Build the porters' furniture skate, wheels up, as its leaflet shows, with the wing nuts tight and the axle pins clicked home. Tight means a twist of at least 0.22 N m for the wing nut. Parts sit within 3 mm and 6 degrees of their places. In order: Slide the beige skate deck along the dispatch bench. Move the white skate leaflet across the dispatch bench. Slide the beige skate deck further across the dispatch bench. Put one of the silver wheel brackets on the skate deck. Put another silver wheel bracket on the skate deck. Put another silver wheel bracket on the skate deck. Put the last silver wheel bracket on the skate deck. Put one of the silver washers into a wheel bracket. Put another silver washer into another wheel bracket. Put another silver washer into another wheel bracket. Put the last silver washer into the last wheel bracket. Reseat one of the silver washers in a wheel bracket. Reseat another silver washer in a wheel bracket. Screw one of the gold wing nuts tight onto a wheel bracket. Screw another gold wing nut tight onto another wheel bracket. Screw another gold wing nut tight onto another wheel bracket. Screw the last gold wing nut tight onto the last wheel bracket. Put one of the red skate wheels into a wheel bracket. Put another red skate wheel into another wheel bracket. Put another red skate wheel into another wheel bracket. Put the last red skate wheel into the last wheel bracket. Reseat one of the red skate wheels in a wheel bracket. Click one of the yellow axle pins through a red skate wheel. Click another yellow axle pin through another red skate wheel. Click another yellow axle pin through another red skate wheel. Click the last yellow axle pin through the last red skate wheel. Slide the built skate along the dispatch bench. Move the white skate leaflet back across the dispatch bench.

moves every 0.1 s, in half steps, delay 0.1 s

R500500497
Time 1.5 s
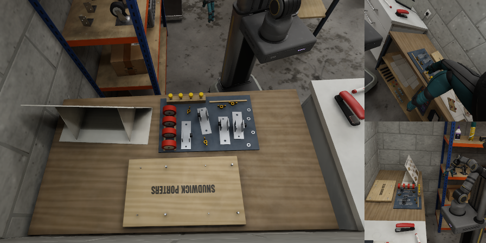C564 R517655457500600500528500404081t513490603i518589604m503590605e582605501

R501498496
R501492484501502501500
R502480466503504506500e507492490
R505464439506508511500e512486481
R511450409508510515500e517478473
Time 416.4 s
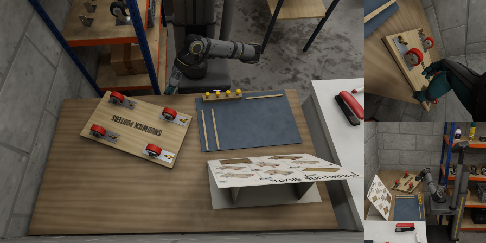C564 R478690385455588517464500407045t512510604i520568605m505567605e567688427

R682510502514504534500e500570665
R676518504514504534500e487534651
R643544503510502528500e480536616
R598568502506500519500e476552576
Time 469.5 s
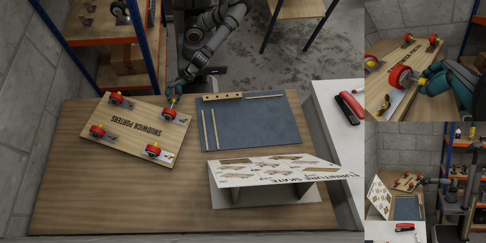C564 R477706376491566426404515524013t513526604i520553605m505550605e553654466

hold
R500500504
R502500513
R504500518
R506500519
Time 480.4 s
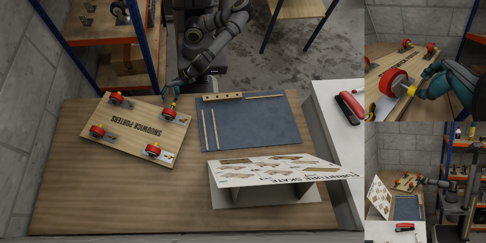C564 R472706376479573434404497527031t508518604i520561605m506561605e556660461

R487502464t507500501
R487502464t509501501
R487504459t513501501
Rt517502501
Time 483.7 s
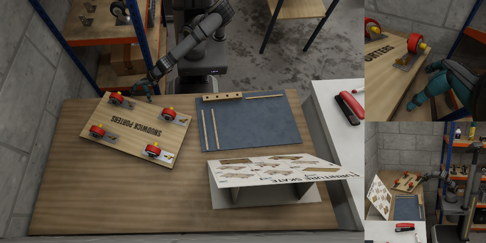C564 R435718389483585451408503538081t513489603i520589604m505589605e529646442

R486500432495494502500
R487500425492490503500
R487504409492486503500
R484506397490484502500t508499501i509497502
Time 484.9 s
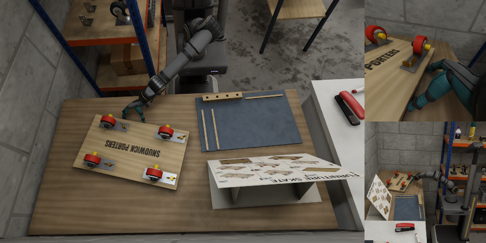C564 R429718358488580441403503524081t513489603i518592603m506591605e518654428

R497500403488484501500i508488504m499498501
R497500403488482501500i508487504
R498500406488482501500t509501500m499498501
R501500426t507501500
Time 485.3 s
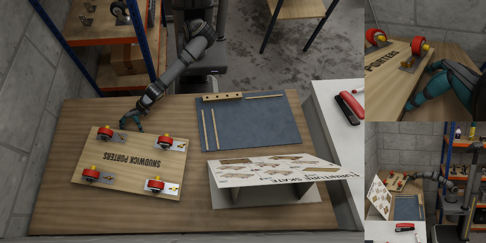C564 R428718344491576436401503517081t517487603i520589604m506591605e511659423

R503500447t506502500m499497501
Rt504502501
hold
Rt504503501
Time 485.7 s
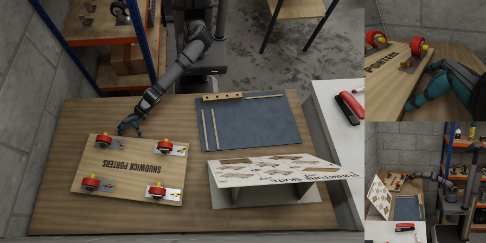C564 R427718340493575434401503515081t517487603i520588605m506590605e509660422

Rt503503501
Rt502504501
Rt502504501
Rt501504501
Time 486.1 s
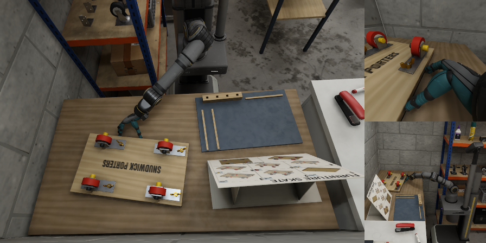C564 R427718340493575434401504515081t516488603i520589604m506589605e509660422

R507502479i507491502m499498500
R504502459497490501500t501504501
R502502436493486501500t501505501
R500504414491482500500m499500500
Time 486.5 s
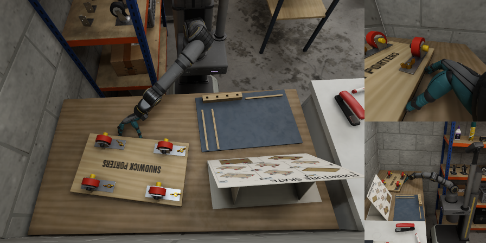C564 R427718339493575434401504515081t513488603i518588605m505588605e509661421

R501506399490482502500m500502500
R502504402490484502500i509492502m501502500
R506502404490486502500t503503501
R508502403490490502500
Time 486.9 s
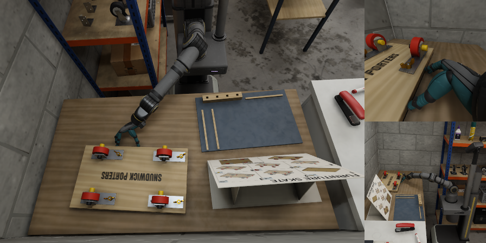C564 R426718327497572431401504509081t512491603i520587605m506590605e503666418

R511502406490492502500i508493501
R512502425t505504501i507494501
R512502452t506504501i507496500
R511498488t507504501i506497500
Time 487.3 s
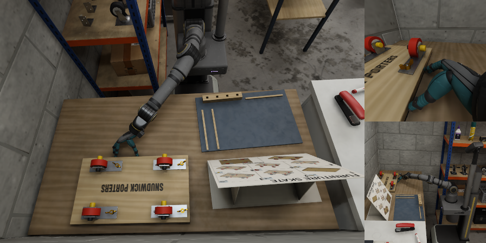C564 R426718316499569428400505506081t510491603i522585606m506590605e496676415

R509494516496496503500i505498499m499499500
R510484537t508503500i504500499
R507470556t506500499i504501498
R504448565t499497500i498506498
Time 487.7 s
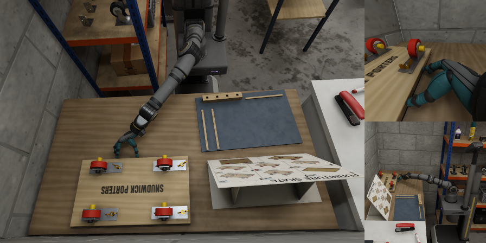C564 R427716319499568427400504504079t518494603i527582606m505589605e499671416

R501426566t496496500i495507498
R501410562t496497500i494506498
R500410556t497498500
R498432542i498504499
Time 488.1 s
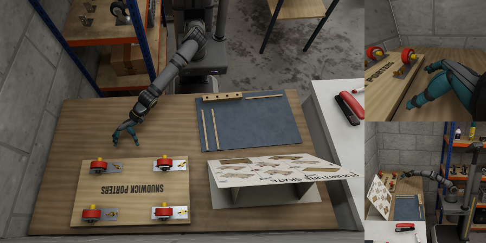C564 R427706327499568426400504504081t514490603i521585605m505589605e502660421

R500460525
hold
hold
hold
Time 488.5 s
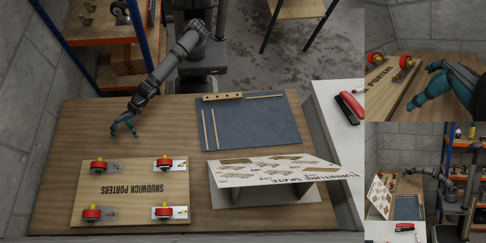C564 R427699332500568427400504504081t513489603i520589604m505589605e503654426

hold
hold
R498494499e495492502
R498482499e495480502
R498466499e495466502
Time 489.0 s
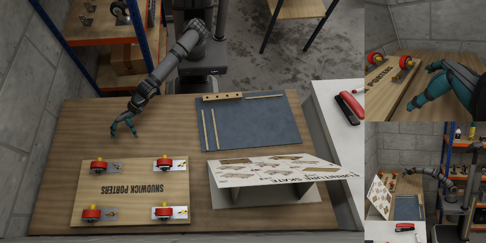C564 R427699332499568427400504504081t513489603i520589604m505589605e503654426

R500452500e497454501
R500438500e499446502
R500434500e499442502
R500434500e500442500
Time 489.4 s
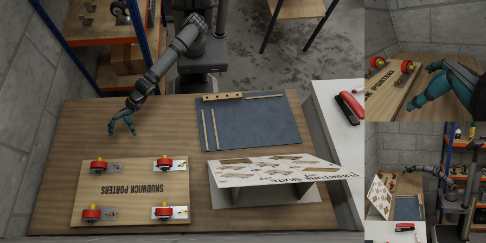C564 R427690332499568427400504504081t513489603i520589604m505589605e503645427

R500438500e500442500
R500442500e500442500
R500442500e500442500
R500442500e500442500
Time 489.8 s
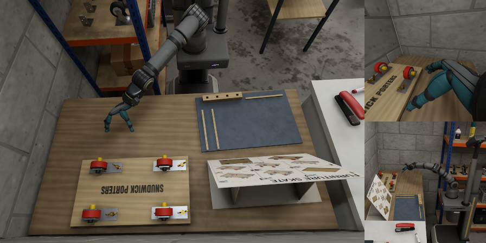C564 R427682332499568427400504504081t513489603i520589604m505589605e503639427

R500444500e500442500
R500442500e500442500
R500442500e500442500
R500440500e500442500
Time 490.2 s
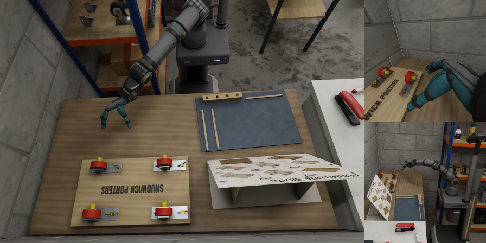C564 R427674332499568427400504504081t513489603i520589604m505589605e503630427

R500442500e500442500
R498442499e500442500
R498442499e498442499
R498442499e498442499
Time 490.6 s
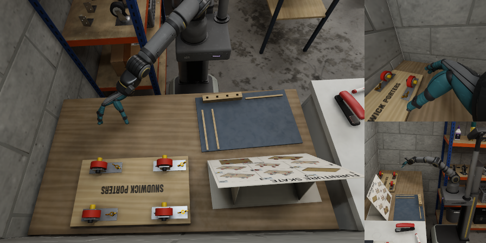C564 R427664332499568427400504504081t513489603i520589604m505589605e503619427

R500446500e501442498
R500454500e502444496
R499466502e502456496
hold
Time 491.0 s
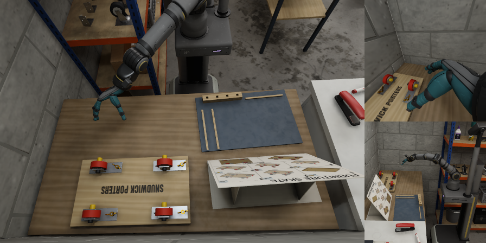C564 R427657332499568427400504504081t513489603i520589604m505589605e503613426

hold
R500496500
hold
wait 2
B503502500
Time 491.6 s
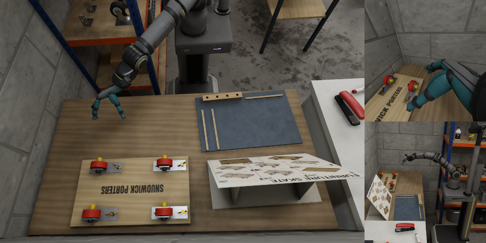C564 R427655332499568427400504504081t513489603i520589604m505589605e503609426

B514506500
B529512500
B543517499
B550521499
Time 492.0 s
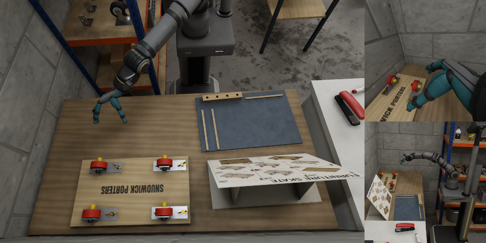C564 R430655325500568427400504504081t513489603i520589604m505589605e505609421

B552521499
B548520499
B539516499
B526511500
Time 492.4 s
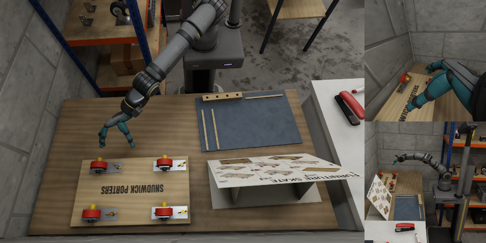C564 R440656302499568427400504505081t513489603i520589604m505589605e515609397

hold
hold
hold
hold
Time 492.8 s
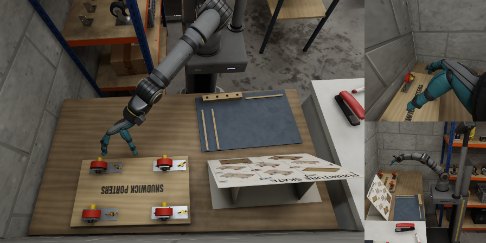C564 R441655300499568427400504505081t513489603i520589604m505589605e517609394

hold
hold
hold
hold
hold
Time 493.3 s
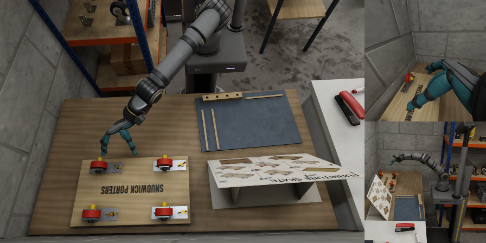C564 R441655300499568427400504505081t513489603i520589604m505589605e517609394

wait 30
R530492516508482502500
R561484534519464503500
R598480554530440507500
R625484568537426511500
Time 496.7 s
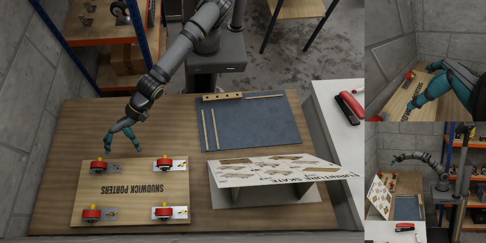C564 R446654303505571430400503496081t513489603i520589604m505589605e517606397

R643490572540416514500
R652492575540410519500
R658492578540408523500
R658494578537408528500
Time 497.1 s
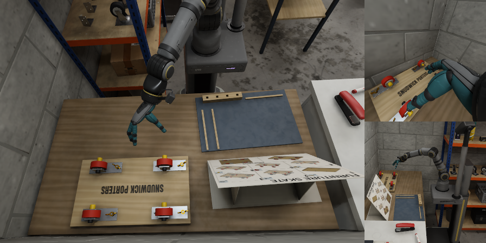C564 R467654314524584452410501456081t513489603i520589604m505589605e515593413

R659496581533408531500
R659502581530410534500
R655520579526412536500
R646544574522418536500
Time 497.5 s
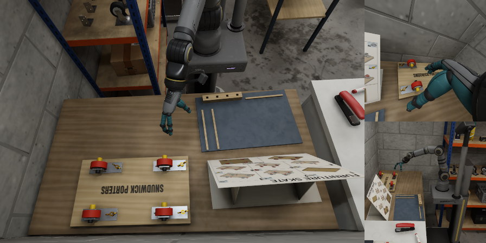C564 R493654328524595482444498417081t513489603i520589604m505589605e515586431

R630582566516426533500
R611612556510438528500
R594636549505446525500
R585646545504452522500
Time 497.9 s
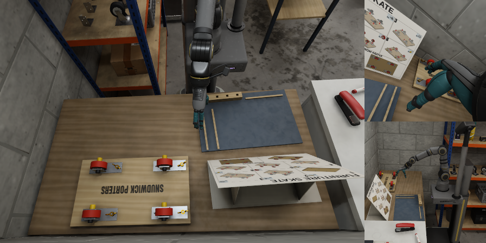C564 R511668337511599495477498403081t513489603i520589604m505589605e516586434

R581652544502454522500
R579654544502456522500
R579654544501458521500
R575652542501460521500
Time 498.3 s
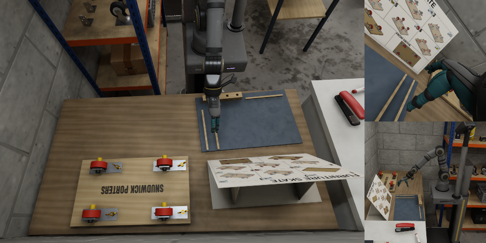C564 R522689343501600498498498400081t513489603i520589604m505589605e518587428

R566638534501466516500
R548620525501474512500
R527598517
R513578509
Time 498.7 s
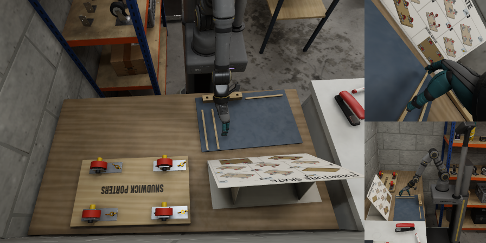C564 R531711348492600497516499401081t513489603i520589604m505589605e523595411

R504552505
hold
hold
hold
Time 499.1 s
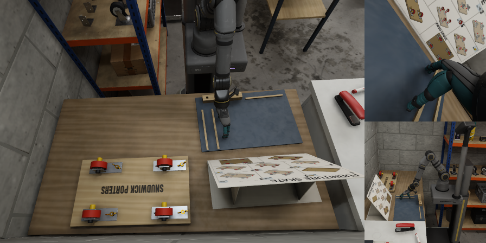C564 R532718349492600497517499401081t513489603i520589604m505589605e524599405

hold
hold
R481500497
R463500497
R439500495
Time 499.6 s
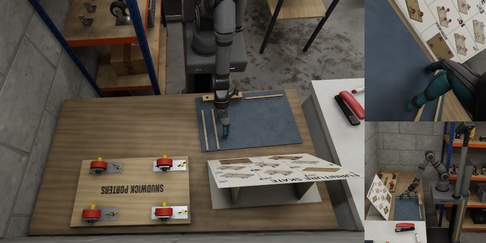C564 R531718349492600497517499401081t513489603i520589604m505589605e523599405

R423500496500502500500
R413498498
R408500499500504500500
R406500498500504500500t497500500m500501500
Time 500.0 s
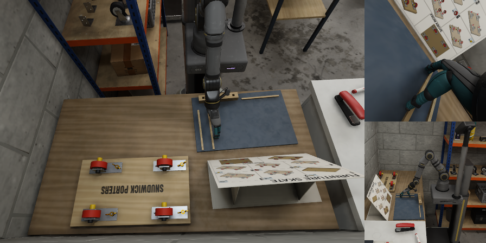C564 R521718348492600497516499401081t515489603i520589604m505589605e517599405

R406500498500504500500
R406500498500504500500t496500500
R406500498500504500500
R408500499
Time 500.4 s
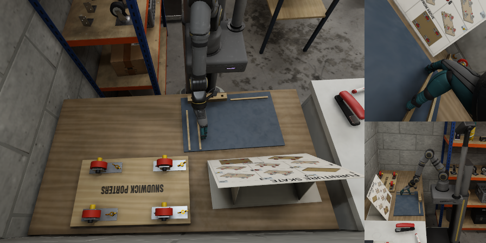C564 R507718348492600498514499401081t514490603i520589604m505590605e507599405

R406500498500504500500t496500500
R406500498
R406500498500504500500
R406498498500504500500t496500499
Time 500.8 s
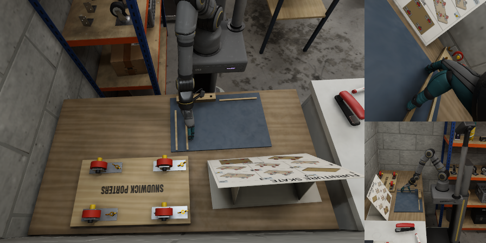C564 R493718348492600498512499401081t513490603i520589604m505590605e498600407

R412498499
R432498501
hold
R482500500t498499500
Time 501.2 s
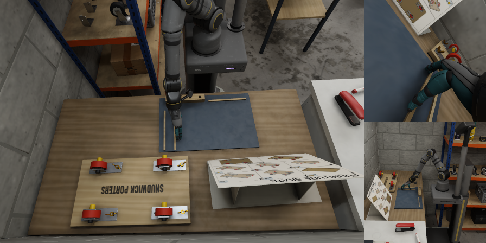C564 R481718348493600498511499401081t512490603i520589604m505590605e489602411

Rm500499500
hold
hold
R509484500t499504501i500495501m500497500
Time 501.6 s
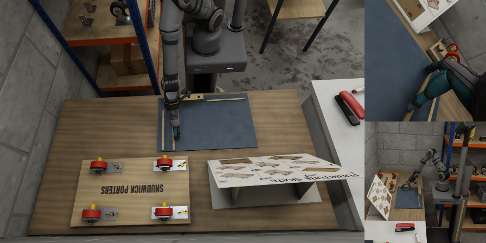C564 R480717348492600498510499401081t513488603i520589604m506590605e487603412

R520462501t500510501i500489501m500491500
R524426497t500512501i500486500m500488500
R525396495t501513500i500488500m500488500
R531376484497498501500t500513500i500490500m500488500
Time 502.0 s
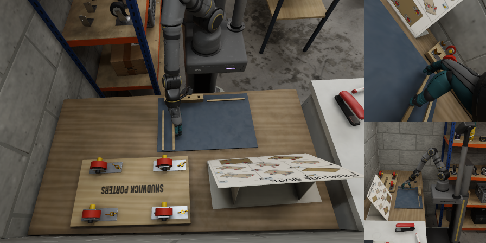C564 R482711348493600498511499401066t512499604i520576605m506579605e489600414

R535366476495498504500t500506500i500494500m500493500
R545356465495498506500t500505500i500496500m500495500
R554346458494496508500t501508500i500496500m500496500
R562338456493496505500t502524497i499489499m499489498
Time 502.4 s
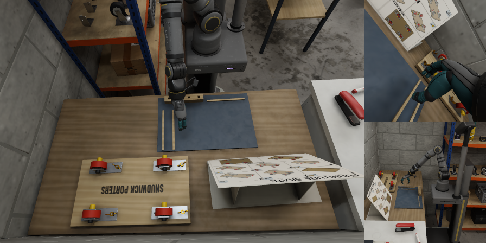C564 R489689343490599496511497401046t513510604i520567605m506569605e486594432

R567334454493494505500t500504500i500498500m500498500
R570332453493494505500t499494500i500503500
R572334452493494505500t499489501
R581342448491494504500
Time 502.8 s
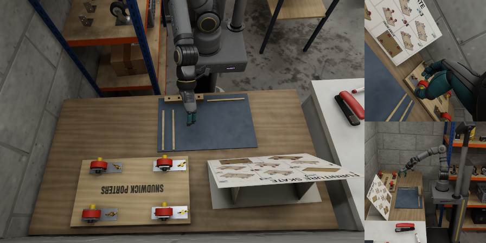C564 R498664336487599492514494401041t513513604i520566605m506567605e487592438

R595356439491492504500
R613386426488490505500
R629420414487490507500
R642452405485490508500e557504408
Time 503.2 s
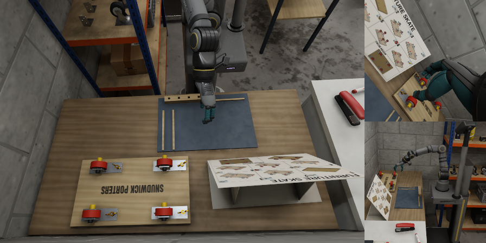C564 R511646327485598487518490402043t512512604i520567605m506567605e491591435

R649474400482490509500e553518395
R651488396482490509500e550534384
R654498395481490510500e555546378
R654502395481488510500e567560377
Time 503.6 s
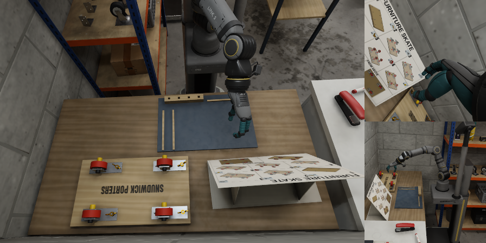C564 R535641310481596478524483404043t513511604i520567605m506567605e501594415

R654504395481488510500e581572380
R654506395481488510500
R654506395481488510500
R632524411484490510500
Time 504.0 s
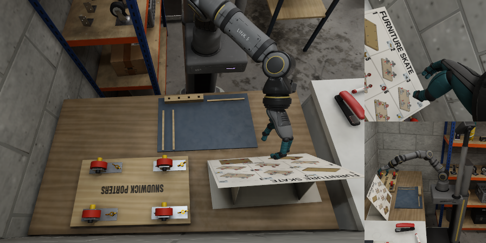C564 R555641296478593470530477407043t513511604i520567605m506567605e509602401

R597550436487494507500
R556558462491496504500
R525546482
R509524491
